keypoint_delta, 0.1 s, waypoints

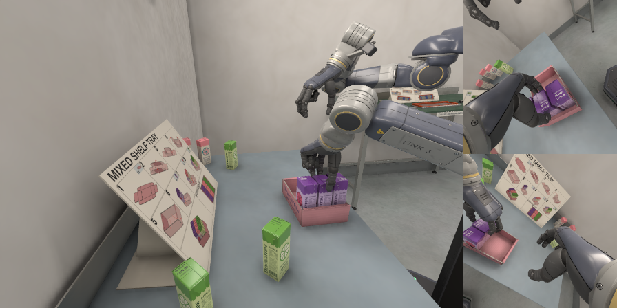R 261 151 693, 0 100 0, -100 0 -9, 62, tips 15 8 125, 23 85 125, 6 85 125, -10 40 66, -21 39 59. L 221 293 512, 1 100 0, 9 0 -100, 52, tips 15 -13 125, 24 -80 126, 6 -80 126, -10 -43 56, -22 -42 51. Base. Camera 1293, -3 37 93, 100 7 0

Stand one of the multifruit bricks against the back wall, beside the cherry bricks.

R500500501t500500500i500500500m500500500r500500500l500500499 L500499501504500468498502528t500515500i500485500m500485500r500504507l501502506 B500500500
